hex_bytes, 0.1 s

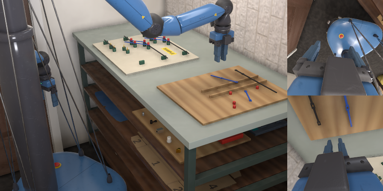R 309 662 1598, -1 100 0, -89 -1 -45, 22. L -504 912 1722, 0 100 0, 79 0 -62, 94. Base. Camera 1508, -2 46 89, 100 4 0

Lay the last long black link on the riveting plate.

8DA79C80C800800800C42800800800800800800000800800800
